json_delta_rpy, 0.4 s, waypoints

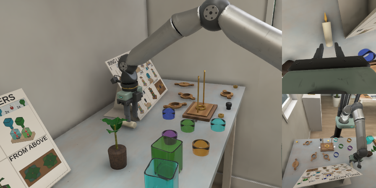R 687 -49 53, 1 0 -100, -16 -99 0, 37. Base. Camera 209 742 489, 45 -83 -34, -89 -46 -6

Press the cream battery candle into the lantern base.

{"arm": {"position": {"x": -0.5, "y": -0.6, "z": -2.2}, "rotation": {"roll": 0.1, "pitch": 0.6, "yaw": 2.6}}}
